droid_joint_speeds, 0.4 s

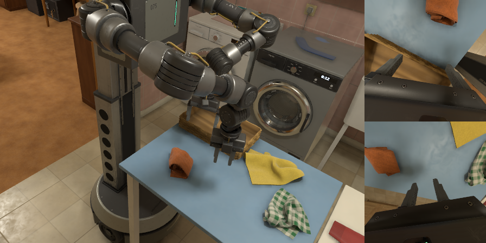R joints 92 18 -116 91 -64 2 50, 535 -165 155, -1 0 -100, 93 38 -1, 40. L joints 82 2 -115 116 -64 -22 121, 345 15 118, 3 -13 -99, -98 -19 0, 110. Torso joints 860. Base. Camera 769 -894 903, -39 68 -62, 83 55 9

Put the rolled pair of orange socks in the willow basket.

[0.04, -0.06, -0.09, -0.45, 0.04, 0.23, -0.58, 0.64, -0.19, -0.53, 0.09, -0.78, 0.14, 0.07, -0.19, 0.00, 0.000, 0.000, 0.000, 0.000]
